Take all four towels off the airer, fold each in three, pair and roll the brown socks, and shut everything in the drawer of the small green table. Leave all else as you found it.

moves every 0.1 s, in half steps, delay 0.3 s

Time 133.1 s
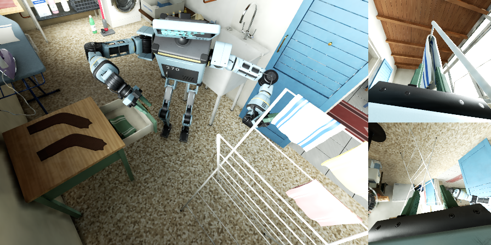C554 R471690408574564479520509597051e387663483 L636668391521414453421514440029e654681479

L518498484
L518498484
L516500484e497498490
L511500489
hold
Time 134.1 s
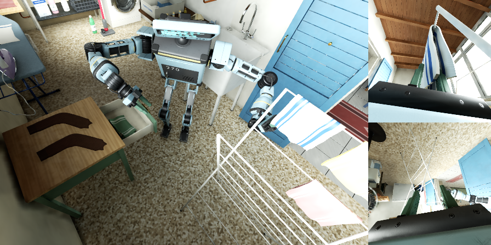C554 R471690408574564479520509597051e387663483 L642667384521414453421514440029e653683476

hold
hold
hold
hold
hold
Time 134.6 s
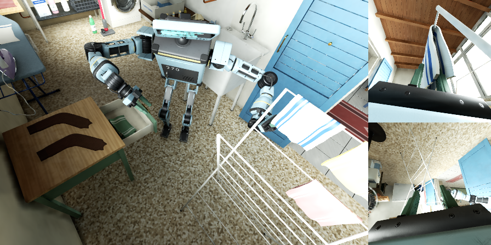C554 R471690408574564479520509597051e387663483 L642667384521414453421514440029e653682476

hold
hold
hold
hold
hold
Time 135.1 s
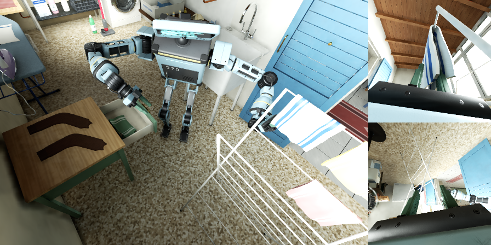C554 R471690408574564479520509597051e387663483 L642667384521414453421514440029e653682476

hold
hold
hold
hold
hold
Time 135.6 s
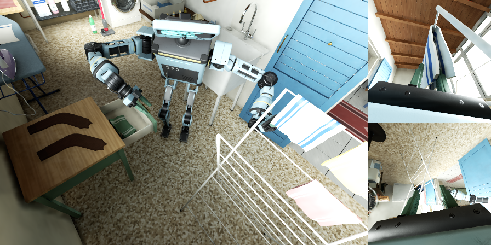C554 R471690408574564479520509597051e387663483 L642667384521414453421514440029e653682476

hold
L500500500500500500471
hold
hold
hold
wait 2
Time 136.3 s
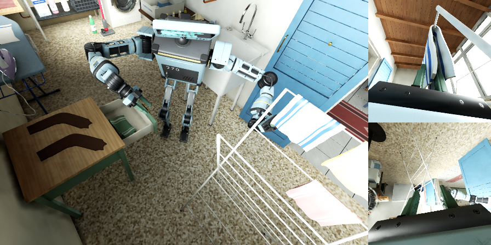C554 R471690408574564479520509597051e387663483 L642667384521414453421514440013e653682476

hold
hold
hold
hold
hold
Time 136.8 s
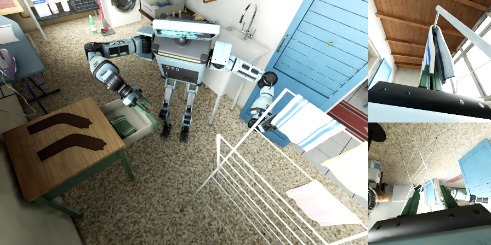C554 R471690408574564479520509597051e387663483 L642667384521414453421514440003e653682476

hold
L511498509499506514500
L524496518501514526500
L532496521499518532500
L532496521499520532500
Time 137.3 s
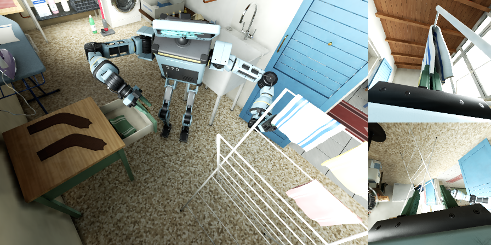C554 R471690408574564479520509597051e387663483 L643667384521415453421513440003e653682476

L530498519500518534500
L530498519500518534500
L530498521499518532500
L530498521499518532500
L530498519499518532500
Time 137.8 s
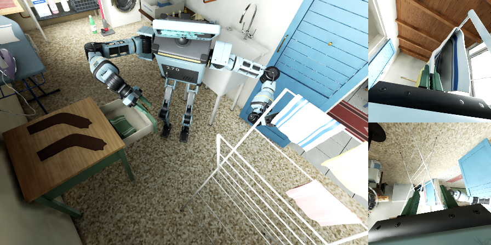C554 R471690408574564479520509597051e387663483 L651666389538424448412488455003e656677483

L530498519499518532500
L528496519497516532500
L524496518495512531500
L524496516495510531500
L524498516495510531500
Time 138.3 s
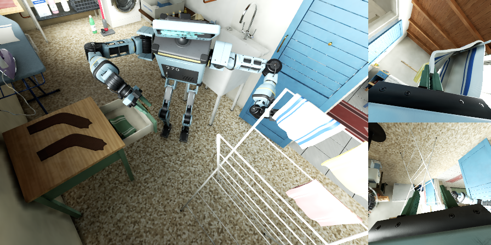C554 R471690408574564479520509597051e387663483 L659666395549436441413461470003e658669491

L524498516495510531500
L524498516495510533500
L524498518493510533500
L522498518493512531500
L522498516495512531500e500488540
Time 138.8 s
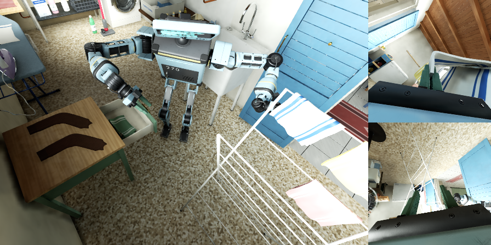C554 R471690408574564479520509597051e387663483 L665665399559449438425437481003e659663498

L524498516495510531500e498486536
L524498516495510531500e498488540
L522498516495510531500e496484539
L522496516495510533500e494482539
L520500516495512533500e492484541
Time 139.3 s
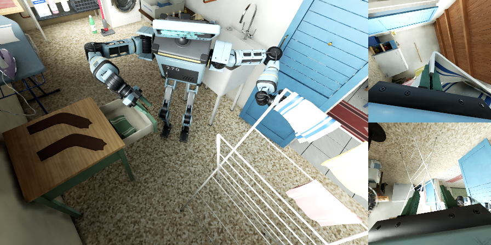C554 R471690408574564479520509597051e387663483 L671665403565464434445417491003e658659508

L520498516495512531500e492490543
L522498516495510531500
L524498518493506533500
L524498520490500535500
L524498520490498535500
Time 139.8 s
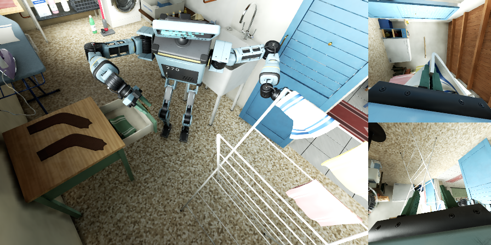C554 R471690408574564479520509597051e387663483 L677664407566480428471404500003e657655519

L526498519490498535500
L526498521488498535500
L524498522488498535500
L524498520490498535500
L524498520490498535500
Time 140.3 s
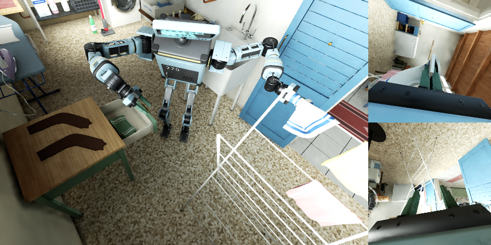C554 R471690408574564479520509597051e387663483 L684664413570495429503400509003e655654527

L524496520490500535500
L522498520488500535500
L522498520490498535500
L524498520490498535500
L522498520490498535500e492496519
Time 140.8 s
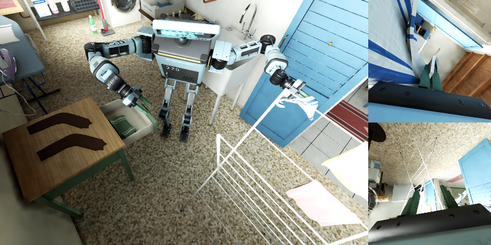C554 R471690408574564479520509597051e387663483 L690663418570511429535408519003e653653533

L522498520488498535500
L520498518489494533500
L518500518489490531500
L518500516489488531500
L520500516489488531500
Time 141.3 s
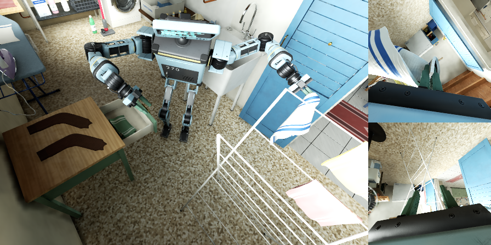C554 R471690408574564479520509597051e387663483 L696663423565526429561427529003e651652539

L520500518489488531500
L518500518489486531500
L516500516489486531500
L518500514489488531500
L518500516489488531500
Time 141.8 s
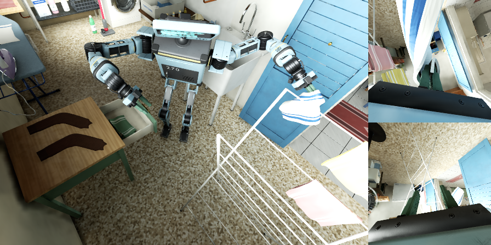C554 R471690408574564479520509597051e387663483 L701663428563538433576450543003e650650540

L518500516489488531500
L516500516489488531500
L516500516489488531500e506512495
L516500516489488531500
L516500514491488529500
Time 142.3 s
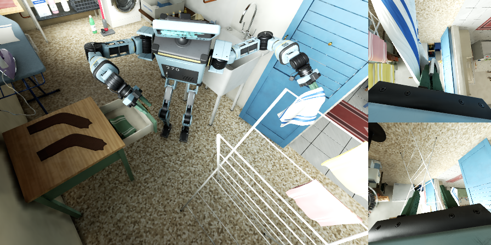C554 R471690408574564479520509597051e387663483 L706663432558550435580478555003e650650539

L511500509494492517500
hold
hold
hold
hold
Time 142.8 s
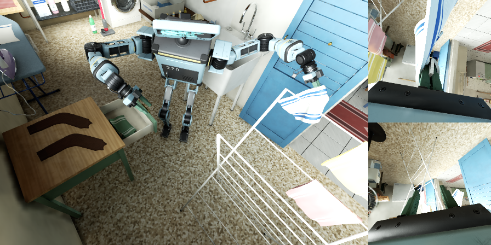C554 R471690408574564479520509597051e387663483 L709663435552557436578500563003e651652538

hold
hold
hold
hold
L500500500500500502500
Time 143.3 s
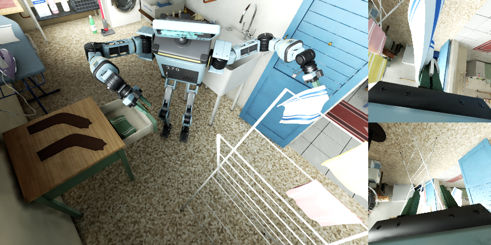C554 R471690408574564479520509597051e387663483 L709663435552557436578500563003e651652538

hold
hold
hold
hold
hold
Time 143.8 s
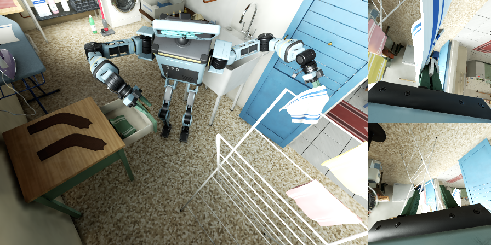C554 R471690408574564479520509597051e387663483 L709663435551558437578500563003e651652538

hold
hold
hold
hold
hold
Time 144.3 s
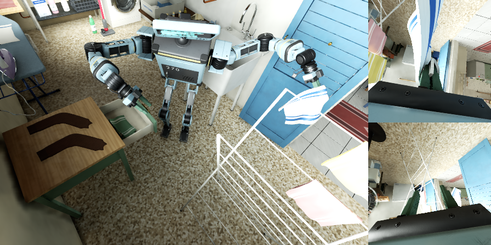C554 R471690408574564479520509597051e387663483 L709663435551558436578500563003e651652538

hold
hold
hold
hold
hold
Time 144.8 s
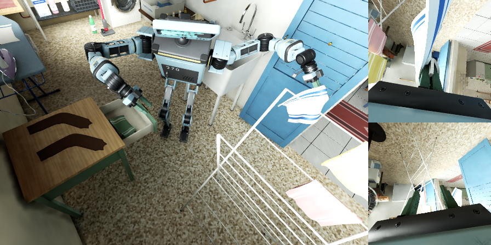C554 R471690408574564479520509597051e387663483 L709663435551558436578500563003e651652538

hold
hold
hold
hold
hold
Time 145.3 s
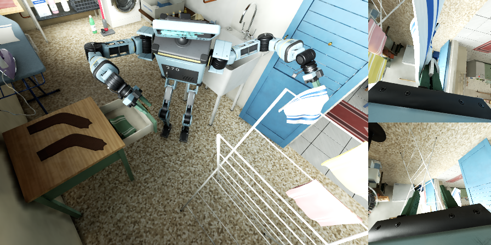C554 R471690408574564479520509597051e387663483 L709663435551558436578500563003e651652538

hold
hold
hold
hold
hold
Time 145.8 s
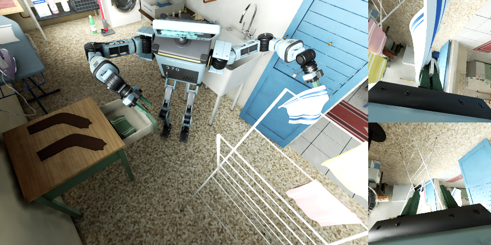C554 R471690408574564479520509597051e387663483 L709663435551558436578500563003e651652538

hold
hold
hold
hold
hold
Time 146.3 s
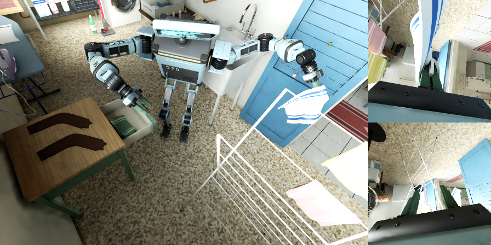C554 R471690408574564479520509597051e387663483 L709663435551558436578500563003e651652538

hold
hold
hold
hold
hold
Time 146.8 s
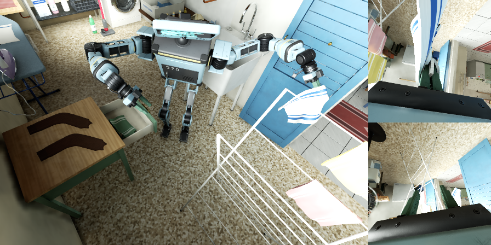C554 R471690408574564479520509597051e387663483 L709663435551558436578500563003e651652538

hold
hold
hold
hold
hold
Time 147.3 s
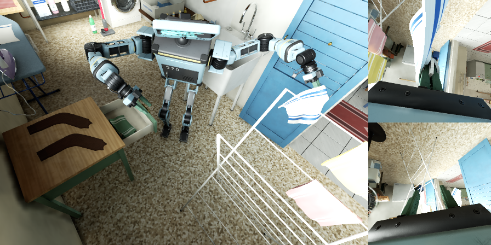C554 R471690408574564479520509597051e387663483 L709663435551558436578500563003e651652538

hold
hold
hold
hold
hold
